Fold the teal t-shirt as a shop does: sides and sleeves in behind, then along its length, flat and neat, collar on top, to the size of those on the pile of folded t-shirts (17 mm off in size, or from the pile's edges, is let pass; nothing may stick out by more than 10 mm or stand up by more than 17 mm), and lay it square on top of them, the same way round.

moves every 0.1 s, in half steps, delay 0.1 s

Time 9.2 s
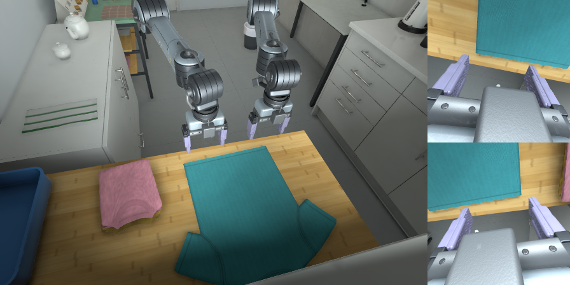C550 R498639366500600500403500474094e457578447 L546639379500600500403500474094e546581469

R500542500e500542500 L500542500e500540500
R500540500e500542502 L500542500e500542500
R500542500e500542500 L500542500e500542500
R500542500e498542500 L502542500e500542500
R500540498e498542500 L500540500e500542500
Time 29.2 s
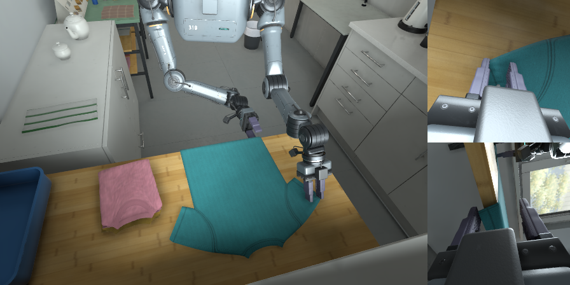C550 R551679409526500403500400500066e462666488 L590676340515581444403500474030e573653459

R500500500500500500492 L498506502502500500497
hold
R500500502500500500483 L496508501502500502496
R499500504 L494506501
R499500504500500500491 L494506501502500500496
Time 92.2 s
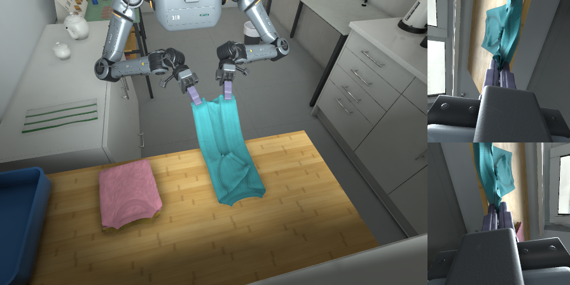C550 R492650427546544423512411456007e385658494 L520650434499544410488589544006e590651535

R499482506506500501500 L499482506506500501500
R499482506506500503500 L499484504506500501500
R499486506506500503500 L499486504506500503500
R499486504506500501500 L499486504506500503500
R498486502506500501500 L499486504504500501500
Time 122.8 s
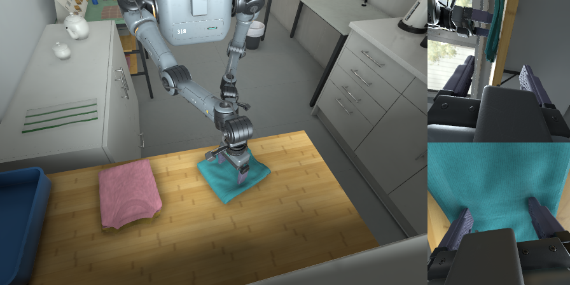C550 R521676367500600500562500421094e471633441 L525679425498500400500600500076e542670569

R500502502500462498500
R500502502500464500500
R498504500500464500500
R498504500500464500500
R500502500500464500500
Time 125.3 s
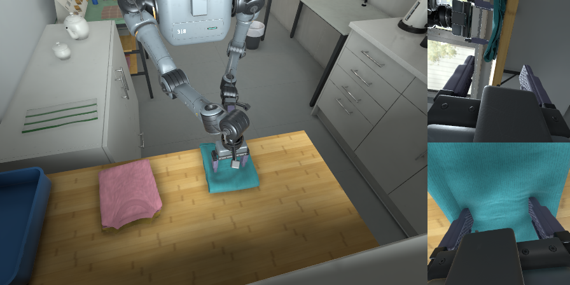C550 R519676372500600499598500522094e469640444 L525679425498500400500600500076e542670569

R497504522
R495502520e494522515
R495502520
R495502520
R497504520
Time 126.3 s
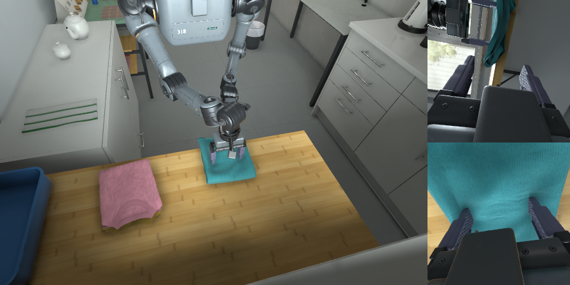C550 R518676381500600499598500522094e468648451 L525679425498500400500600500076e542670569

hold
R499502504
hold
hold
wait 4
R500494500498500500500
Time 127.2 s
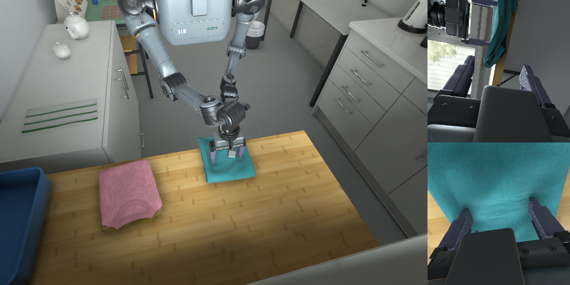C550 R518676382500600500598500522094e468649452 L525679425498500400500600500076e542670569

R500484500494498499500
R500480500492496499500
R502478498490498497500
R502478498490498497500
R500480498492496499500
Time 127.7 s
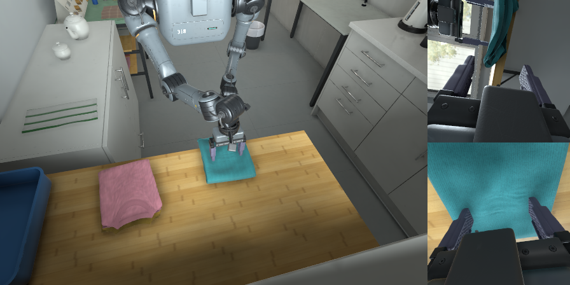C550 R518671381502600493597500524094e467650453 L525679425498500400500600500076e542670569

R500482498492496499500
R503484496490498497500
R502486498490498497500
R502486498489498494500
R503486496487498492500
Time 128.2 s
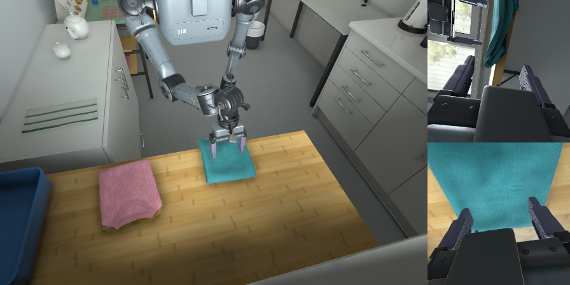C550 R518667381505599484596500527094e466651454 L525679425498500400500600500076e542670569

R505488497483498490500
R507488497484498488500
R508486497484498488500
R508486497482498487500
R508486499480498487500
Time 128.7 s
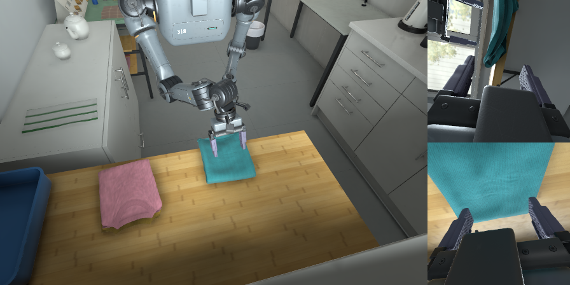C550 R520663380515594469596494529094e463656457 L525679425498500400500600500076e542670569

R508488499480500487500
R508488499482498487500
R508488499480498485500
R510488499480498485500
R508488501480498485500
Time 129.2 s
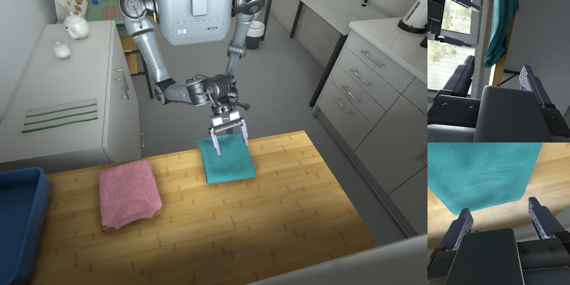C550 R522659380528583452594487532094e456661461 L525679425498500400500600500076e542670569

R508488501478498485500
R506490501478498485500
R504492503478498485500
R503492505483502479500
R501494508490504474500e455518520
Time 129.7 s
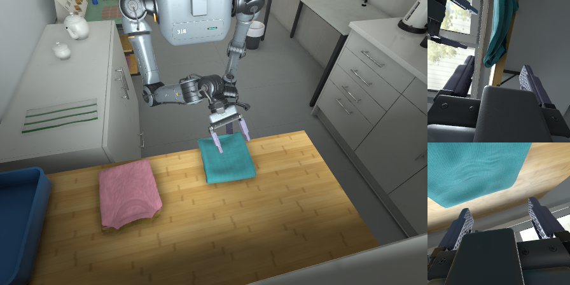C550 R524656380540567437591481537094e443666461 L525679425498500400500600500076e542670569

R494496515494508469500e462524537
R488498525499510465500e461526545
R481498534499510464500e456524550
R474496539499510464500e450522555
R471496544501510464500e447520561
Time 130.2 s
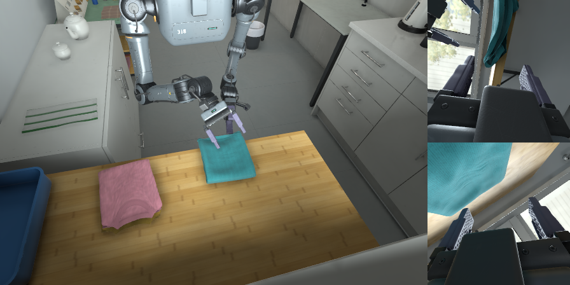C550 R521655387553550431583454530094e431672471 L525679425498500400500600500076e542670569

R471496548501512464497e448518565
R469498548501512464500e451514572
R467498548499510465500e455510576
R465496544499510465500e460506579
R468496542501510466496
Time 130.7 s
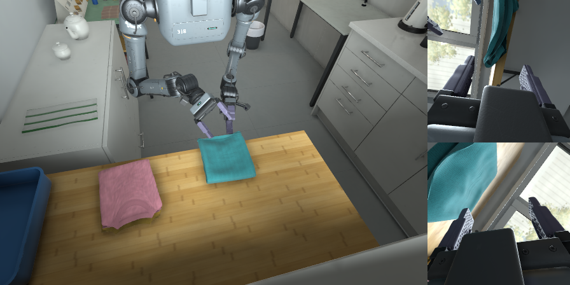C550 R512654400559531426566428522094e417676490 L525679425498500400500600500076e542670569

R471496536501510466500
R473498531501510468500
R476500525500510472500
R479502519501510476497
R481508518503508480500
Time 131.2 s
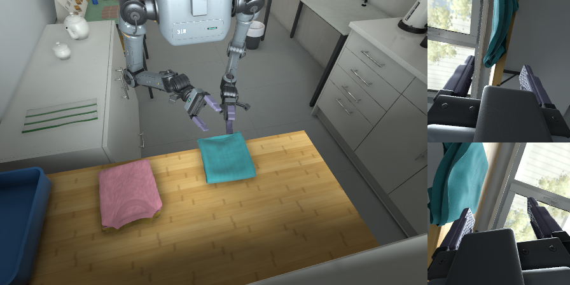C550 R504653409559514420543411516087e409675509 L525679425498500400500600500076e542670569

R484512516505508482500
R484516514504508484500
R484522514504506484497
R484526514504506484500
R484528512504506486500
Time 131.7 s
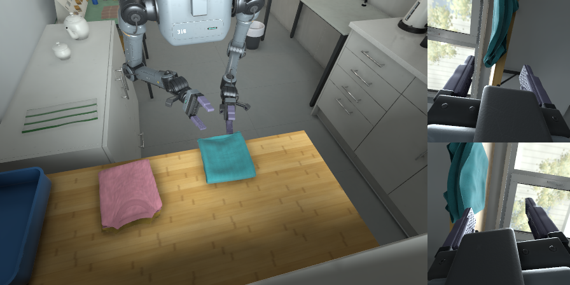C550 R500658413555508417529405510084e407673519 L525679425498500400500600500076e542670569

R486528510504506486500
R487530508504506486500
R487532508504506486500
R487532508504506486496
R489534508504506486500
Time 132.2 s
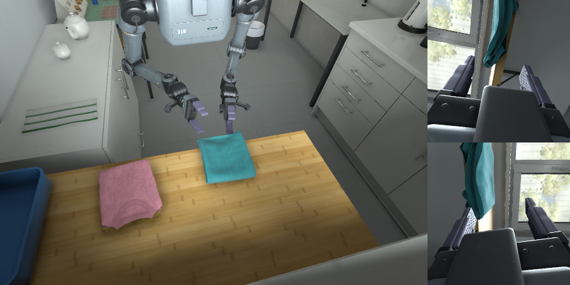C550 R496666416551504414516401505084e405671526 L525679425498500400500600500076e542670569

R489534507504506488500
R489534505504506488500
R490534503504506488500
R490534503502506488500
R492532503502504488500
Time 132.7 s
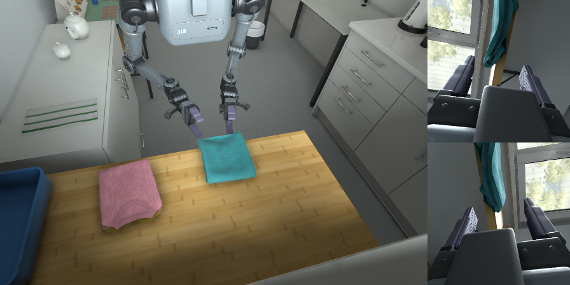C550 R493676417546501411505400501080e405670530 L525679425498500400500600500076e542670569

R496520501503502492500
hold
R500500500500500500497
R500500500500500500497
hold
hold
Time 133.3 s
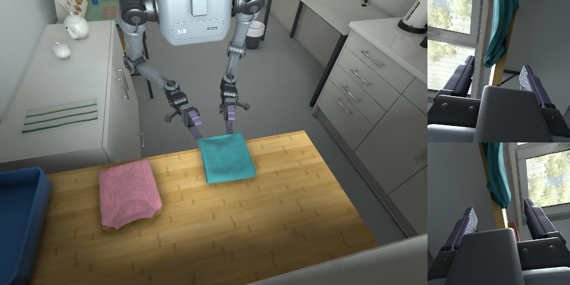C550 R492679417545500411500400500080e406669531 L525679425498500400500600500076e542670569

R500500500500500500497
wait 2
R503500496500500500503 L501500494500500500503
R503498490500500500506 L500500488500500500506
R507498483 L501498482
R507498477500500500510 L501498478500500500511
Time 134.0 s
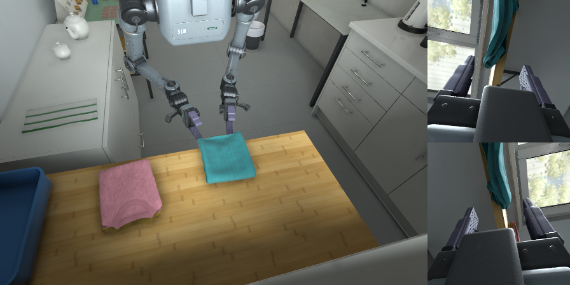C550 R492679417545500411500400500077e407670531 L525679424498500400500600500076e541671567

R510498473 L502500472
R510500469 L503500466
R511500463 L503498462
R514498462 L504500460
R513500465 L505500462
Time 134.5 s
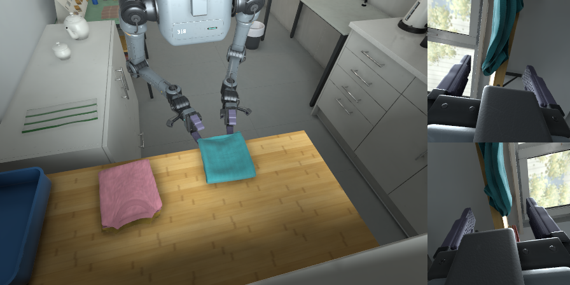C550 R495679409545500411500400500087e410673524 L526679416498500400500600500087e541674560

R511500467 L505500466
R508500473 L504500472
R507500479 L503500476
R507500483 L503500482
R504500488 L502502488
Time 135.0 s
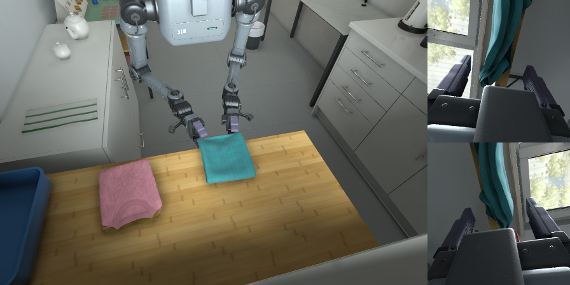C550 R498679400545500411500400500087e414675517 L527679407498500400500600500087e541676551

R501500494 L501500494
hold
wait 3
R500500500500500500485 L500500500500500500485
hold
hold
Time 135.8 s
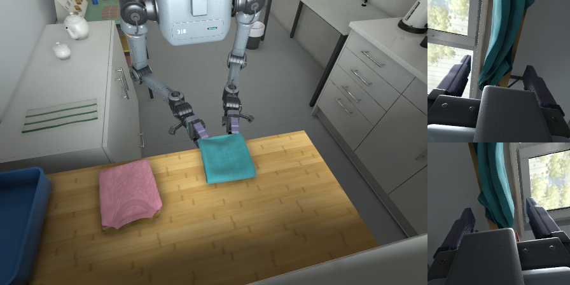C550 R498679399545500411500400500087e415676516 L527679405498500400500600500087e541676550

R500500498
Re507500505
hold
L500500500
hold
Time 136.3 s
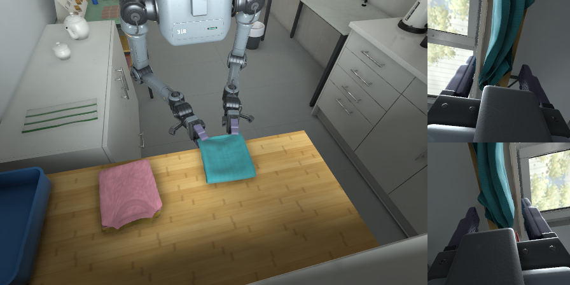C550 R498679398545500411500400500072e416676517 L527679405498500400500600500072e541676550

R500500500500500500486 L498500498500500500486
hold
hold
hold
hold
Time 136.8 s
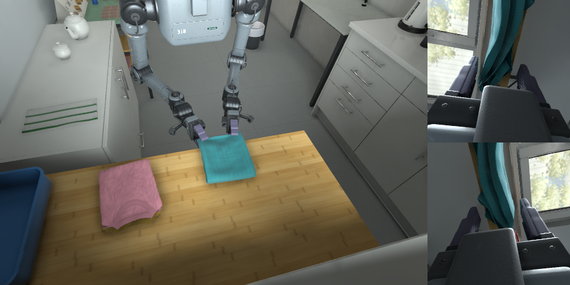C550 R498679398545500411500400500061e416676517 L527679405498500400500600500059e541676549

hold
R500500500500500500490 L500500500500500500490
hold
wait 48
R500500498500500500494 L500500500500500500490
R500498498 L500498500500500500490
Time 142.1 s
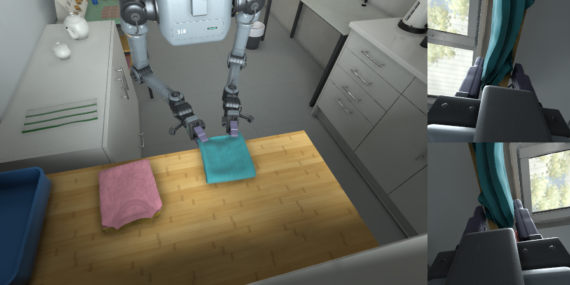C550 R498679398545500411500400500048e416676517 L527679405498500400500600500048e541676549

R500496500500500500489
R500496502 L500496500
R499496504500500500492 L500496502
R499496504 L499496504500500500490
R499496504500500500497 L499496504500500500490
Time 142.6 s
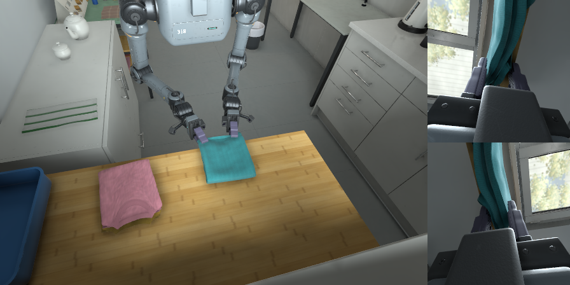C550 R498678399545500411500400500029e416676517 L527678405498500400500600500038e541676549

R500494502 L500494502
R500494502 L500494502500500500490
R500494502 L500494502500500500496
L500496502
R500498502 L500498502
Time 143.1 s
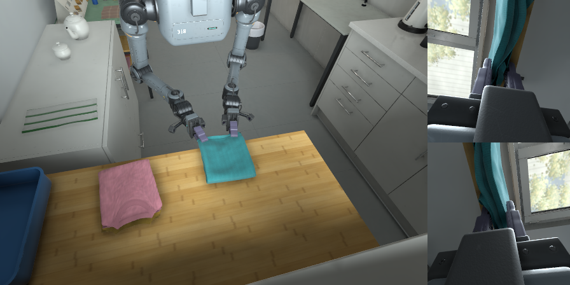C550 R498677399545500411500400500026e416675517 L527677406498500400500600500024e541676550

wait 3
R500500500500500500490 L500500500500500500490
R500502500500500500490 L500502500500500500490
R500504500500500500490 L500502500500500500490e494500501
L500502500e494500501
R500502500500500500490 L500502500500500500490e498500500
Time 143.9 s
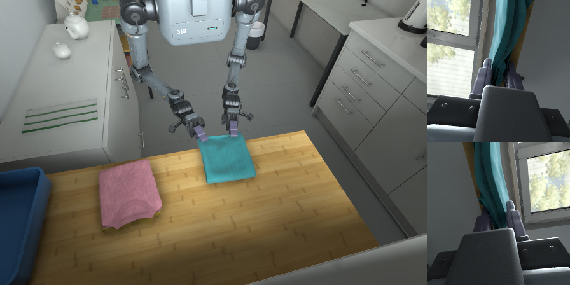C550 R498677400545500411500400500025e416675518 L527677406498500400500600500023e540676551

R500500500500500500494 L500502500500500498496
R500500500500500500492 L500500500500500500493
R500500500500500500495 L500500500500500500495
R500502500500500500495
hold
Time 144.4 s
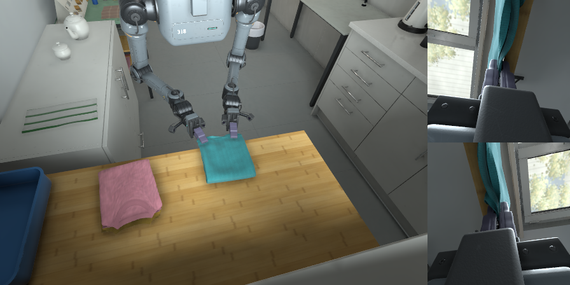C550 R498677400545500411500400500008e416675518 L527677406498500400500600500007e540676551

hold
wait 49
R498496500 L500496500
R498484500e500484500 L500484500e500484500
R500466500e500466500 L500468500e500466500
R500454500e500458500 L500454500e500458500
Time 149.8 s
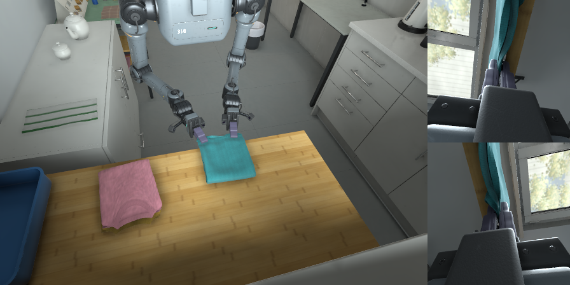C550 R498676400545500411500400500008e416674518 L527676406498500400500600500007e540675551

R500450500e500460500 L500450500e500460500
R500454500e500460500 L500454500e500460500
R500458500e500460498 L500460500e500460500
R500460500e500460500 L500462500e500460500
R500464500e500460500 L500464500e500460500
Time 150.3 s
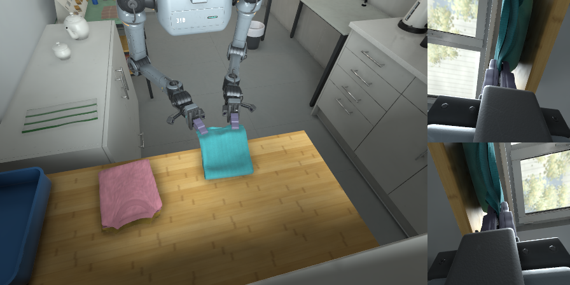C550 R498663400545500411500400500008e415663518 L527663406498500400500600500007e540663551

R500474500e500460500 L500474500e500460500
R500488500e500476500 L500488500e500476500
Le500492500
hold
hold
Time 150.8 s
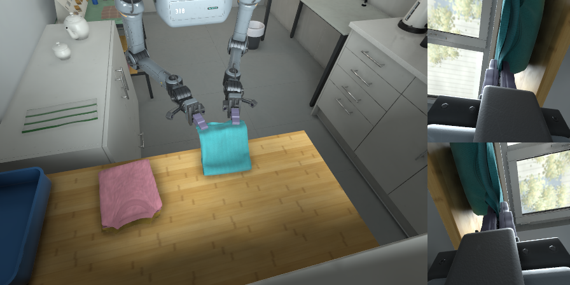C550 R498657400545500411500400500008e415655518 L527657406498500400500600500007e540656551

hold
hold
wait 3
R502496498502500500500 L502496498502500500500
R503492496506500503500 L505492497506500501500
R505488495508500503500 L505490495508500503500
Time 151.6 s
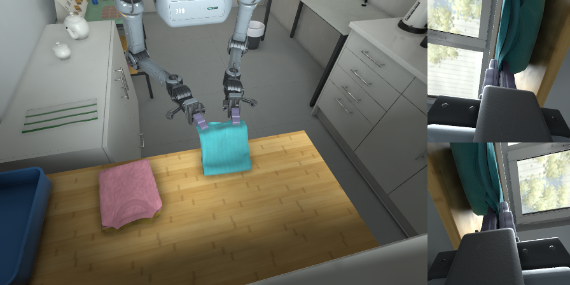C550 R498657399545502411500400498008e416655517 L527657406498502400500600502007e540656550

R505486493508500501500 L505488495510500503500
R507486491512500502500 L507486493512500502500
R509482491514498504500 L507482491514498502500
R510478489516498504500 L509478491516498504500
R508474487518498505500 L508474489518498505500
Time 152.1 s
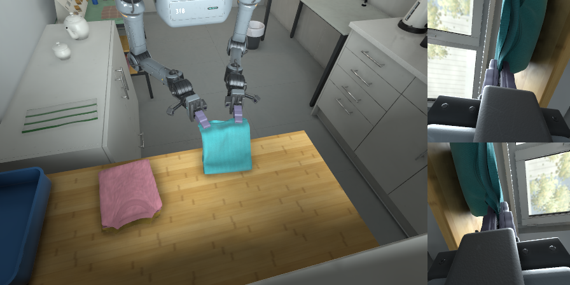C550 R500653397545513412503401488008e418656515 L529653404498512401497599512007e539656548

R510472487521498505500 L512470488521498505500
R512468486521500505500 L512468488523498505500
R512464486523500505500 L512464488521498505500
R512460488523498505500 L510462489521498505500
R510458487521498505500 L510458489521498505500
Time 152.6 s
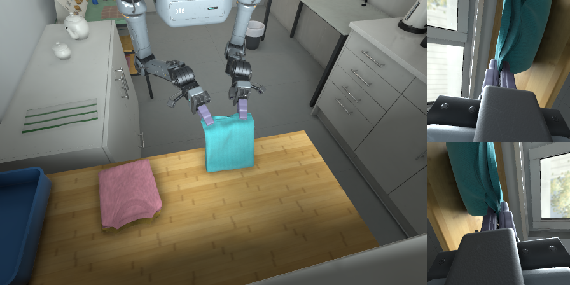C550 R503644394545532417508406468008e427657508 L532644401499532405492595532007e536657539

R508458487521500505500 L508458489521500507500
R507458491520500505500 L507456491520500505500
R507458493518498505500 L507456493518498505500
R507458495516498504500 L505460495516498504500
R505460495512498504500 L503462496514500502500
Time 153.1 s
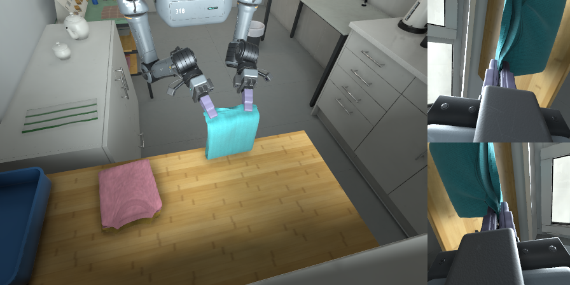C550 R505632391545548425513413452008e437657493 L534632399498548412487587548007e536656522

R503464496510500503500 L503464496510500501500
R502468498508500501500 L502466498508500501500
R500472498506500501500 L500470498506500501500
R502474500504500501500 L502474500504500501500
R500478498504500503500 L502478500
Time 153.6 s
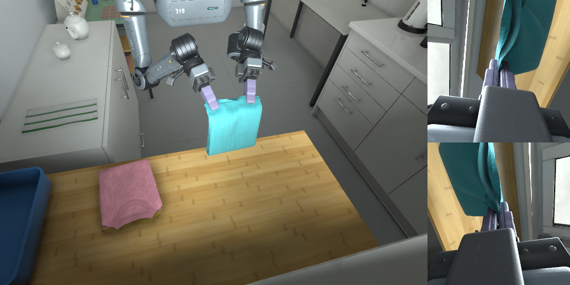C550 R506623390544554428514417446008e433652473 L534623398497554416486583554006e555652504

R498480498 L500482500502500502500
R500484500 L500486500e523484477
R502488502 L500488500502500500500
R500490500 L502490500
R500492500 L500492500
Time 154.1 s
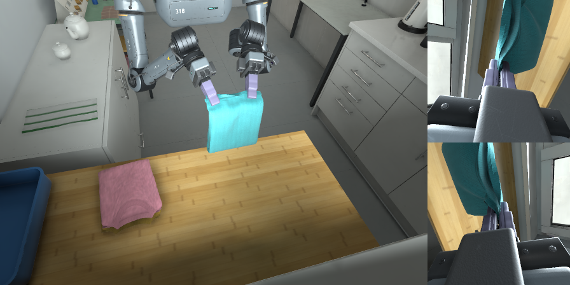C550 R506618390543555429515418445008e431649464 L535618398497555417485582555006e562648498

hold
R500498500 L500498500
hold
hold
hold
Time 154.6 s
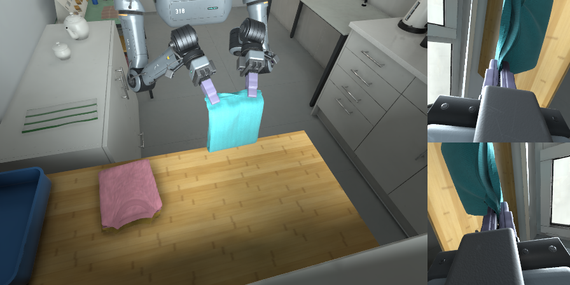C550 R506617390543555429515418445008e431648463 L534618398497555417485582555006e564647497

hold
hold
hold
hold
hold
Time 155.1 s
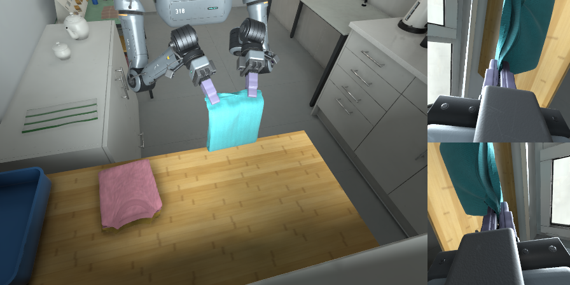C550 R506617390544555429515418445008e431648463 L534618398497555417485582555006e564647497

hold
B499499500
B499493501
B499484502
B498475502
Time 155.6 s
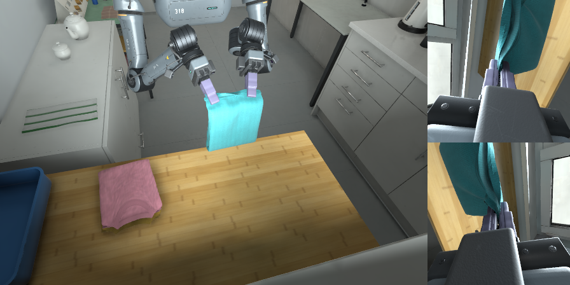C550 R505618390544555429515418445008e430648463 L533618398497556417485582555006e562647497

B497466503
B497458504
B496451505
B496445505
B496440506
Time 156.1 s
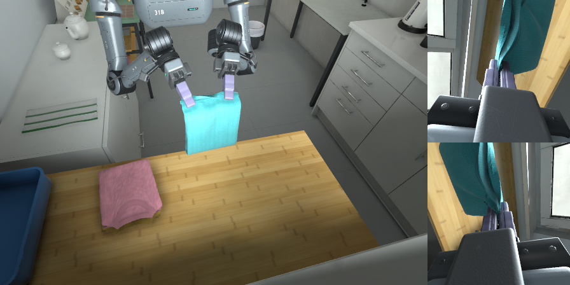C550 R485617386545555430516418445008e411648458 L513617394498555417484582555006e543647494

B495437507
B495434507
B495432506
B495432506
B495434507
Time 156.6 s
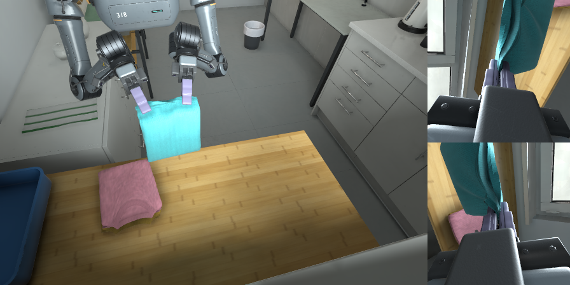C550 R453618379546555431517418446008e378648450 L481618388500555417483582555006e509647488

B495436507
B495439506
B495444505
B496450505
B497457505
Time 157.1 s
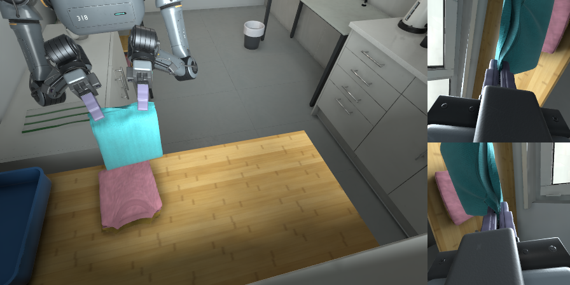C550 R423617372548555432519418446008e346648441 L450618381502555417481582554006e476647482

B497465504
B498473502
B499483501
hold
hold
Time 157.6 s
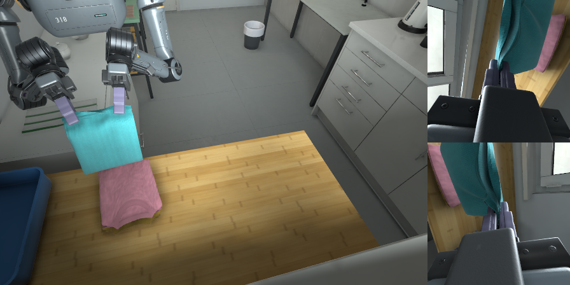C550 R409617368549555432519418446008e329648436 L437618378503555417481582554006e459647479

hold
hold
hold
hold
hold
